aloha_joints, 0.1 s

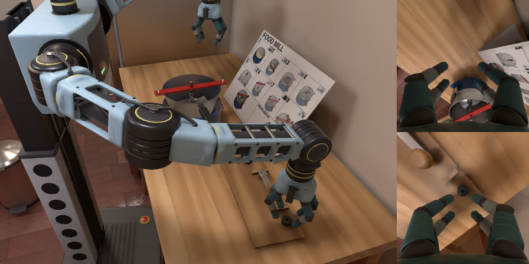R joints 87 48 -99 58 -86 79 -135, 575 -401 68, 0 -1 -100, 81 -58 0, 31, tips 18 -23 131, 19 24 131, -19 24 131, -19 -24 131. L joints 109 62 -96 104 -79 98 13, 461 287 235, 0 0 -100, 88 -48 0, 52, tips 19 34 131, 19 -34 131, -19 -34 131, -19 34 131. Torso joints 733. Base. Camera 319 -849 680, 7 79 -61, 100 -9 0
[1.899, 1.085, -1.676, 1.807, -1.380, 1.716, 0.231, 0.46, 0.019, 0.034, 0.131, 0.019, -0.034, 0.131, -0.019, -0.034, 0.131, -0.019, 0.034, 0.131, 1.511, 0.845, -1.721, 1.018, -1.508, 1.383, -2.352, 0.28, 0.018, -0.023, 0.131, 0.019, 0.024, 0.131, -0.019, 0.024, 0.131, -0.019, -0.024, 0.131, 0.733, 0.000, 0.000, 0.000]

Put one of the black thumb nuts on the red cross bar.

[1.899, 1.084, -1.676, 1.806, -1.380, 1.716, 0.231, 0.47, 0.019, 0.035, 0.131, 0.019, -0.034, 0.131, -0.019, -0.034, 0.131, -0.019, 0.034, 0.131, 1.463, 0.839, -1.722, 0.995, -1.502, 1.336, -2.369, 0.27, 0.018, -0.023, 0.131, 0.019, 0.023, 0.131, -0.019, 0.023, 0.131, -0.019, -0.023, 0.131, 0.733, 0.000, 0.000, 0.000]
